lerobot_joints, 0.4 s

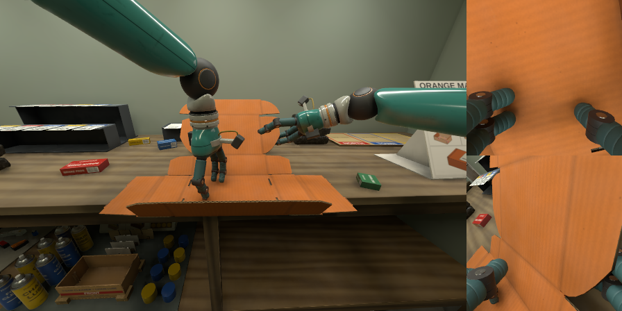R joints 60 45 -37 64 115 -48 59, 664 -134 930, 41 81 -42, 64 -58 -50, 67, tips 0 -42 145, 12 43 147, -12 41 146. L joints 108 30 -111 74 111 -56 37, 533 36 841, 3 -4 -100, -93 35 -5, 53, tips 0 36 146, 12 -34 147, -12 -34 147. Torso joints 469. Base. Head -2 23. Camera 199 -4 1056, 92 -4 -38, -4 -100 0
{"right_j1.pos": 59.9, "right_j2.pos": 44.8, "right_j3.pos": -37.1, "right_j4.pos": 64.2, "right_j5.pos": 115.3, "right_j6.pos": -48.3, "right_j7.pos": 59.3, "right_grip.pos": 53, "right_thumb_x.pos": 0.0, "right_thumb_y.pos": -41.7, "right_thumb_z.pos": 145.2, "right_index_x.pos": 11.5, "right_index_y.pos": 43.2, "right_index_z.pos": 146.9, "right_middle_x.pos": -11.5, "right_middle_y.pos": 41.2, "right_middle_z.pos": 146.4, "left_j1.pos": 107.9, "left_j2.pos": 29.9, "left_j3.pos": -110.8, "left_j4.pos": 73.5, "left_j5.pos": 111.2, "left_j6.pos": -56.0, "left_j7.pos": 36.9, "left_grip.pos": 42, "left_thumb_x.pos": 0.0, "left_thumb_y.pos": 35.9, "left_thumb_z.pos": 145.9, "left_index_x.pos": 11.5, "left_index_y.pos": -34.3, "left_index_z.pos": 146.7, "left_middle_x.pos": -11.5, "left_middle_y.pos": -33.6, "left_middle_z.pos": 146.7, "t1.pos": 469.2, "forward.pos": 0.0, "left.pos": 0.0, "turn_left.pos": 0.0, "pan.pos": -2.4, "tilt.pos": 22.5}

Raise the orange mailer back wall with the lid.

{"right_j1.pos": 58.4, "right_j2.pos": 47.2, "right_j3.pos": -36.8, "right_j4.pos": 69.0, "right_j5.pos": 116.8, "right_j6.pos": -53.8, "right_j7.pos": 44.3, "right_grip.pos": 50, "right_thumb_x.pos": 0.0, "right_thumb_y.pos": -41.9, "right_thumb_z.pos": 145.2, "right_index_x.pos": 11.5, "right_index_y.pos": 36.1, "right_index_z.pos": 146.4, "right_middle_x.pos": -11.5, "right_middle_y.pos": 39.3, "right_middle_z.pos": 146.1, "left_j1.pos": 107.6, "left_j2.pos": 30.2, "left_j3.pos": -111.4, "left_j4.pos": 74.5, "left_j5.pos": 110.2, "left_j6.pos": -54.2, "left_j7.pos": 38.1, "left_grip.pos": 43, "left_thumb_x.pos": 0.0, "left_thumb_y.pos": 36.6, "left_thumb_z.pos": 145.9, "left_index_x.pos": 11.5, "left_index_y.pos": -34.6, "left_index_z.pos": 146.7, "left_middle_x.pos": -11.5, "left_middle_y.pos": -35.6, "left_middle_z.pos": 146.7, "t1.pos": 467.9, "forward.pos": -0.1, "left.pos": 0.1, "turn_left.pos": 0.0, "pan.pos": -2.4, "tilt.pos": 22.5}
